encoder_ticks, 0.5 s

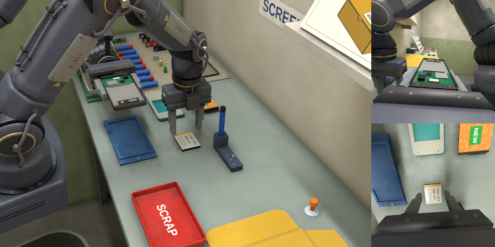R joints 7 31 10 104 -33 51 -53, 454 -216 42, -1 0 -100, 98 -21 -1, 58. L joints -4 52 17 119 85 57 -164, 321 -143 149, -20 -98 0, -98 20 0, 74. Torso joints 499. Base. Camera -14 -908 640, 46 68 -58, 83 -55 1
2124,2405,2166,3236,1667,2627,1449,58,2006,2640,2243,3397,3018,2700,185,74,499,0,0,2048

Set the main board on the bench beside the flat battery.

2061,2306,2217,3170,1737,2810,1452,44,2006,2640,2243,3396,3018,2701,186,64,499,0,0,2048
